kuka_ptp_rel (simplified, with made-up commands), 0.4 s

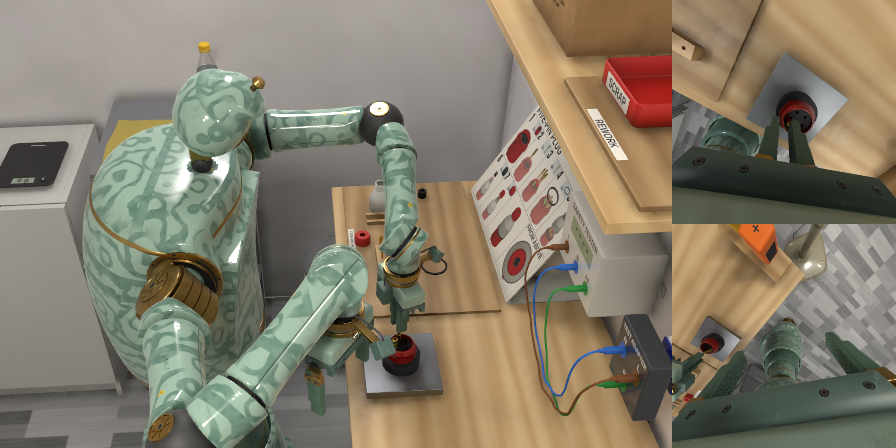R joints 135 77 -97 128 -117 138 -148, 334 -335 312, 0 0 -100, -50 -87 0, 110. L joints 105 8 -106 96 122 -89 139, 428 -19 109, -1 0 -100, 44 -90 -1, 14. Torso joints 304. Base. Camera 386 -1090 1216, -6 78 -63, 100 6 -2

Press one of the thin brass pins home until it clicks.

R: PTP_REL {A1 -0.14, A2 0.01, A3 -0.20, A4 -0.38, A5 -0.17, A6 -0.12, A7 -0.35}
L: PTP_REL {A1 -2.32, A2 -0.72, A3 -1.01, A4 -1.45, A5 -2.49, A6 1.33, A7 -0.74}
